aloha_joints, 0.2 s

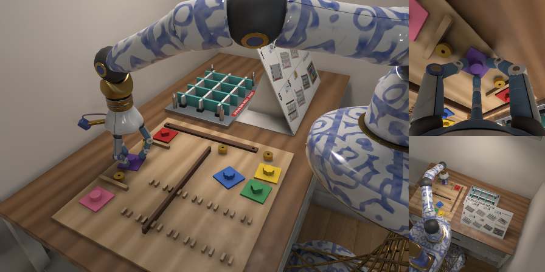R joints -39 73 -41 58 45 63 75, 633 219 34, 0 1 -100, 26 -97 -1, 38, tips 0 -27 146, 24 14 146, -23 13 146. Torso joints 575. Base. Camera 170 639 522, 40 -70 -59, -87 -48 -2
[-0.676, 1.272, -0.715, 1.004, 0.791, 1.099, 1.314, 0.27, 0.000, -0.027, 0.146, 0.024, 0.014, 0.146, -0.023, 0.013, 0.146, 0.575, 0.000, 0.000, 0.000]

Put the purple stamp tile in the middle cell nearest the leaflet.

[-0.675, 1.274, -0.714, 1.002, 0.791, 1.098, 1.315, 0.24, 0.000, -0.023, 0.146, 0.021, 0.012, 0.146, -0.020, 0.012, 0.146, 0.575, 0.000, 0.000, 0.000]
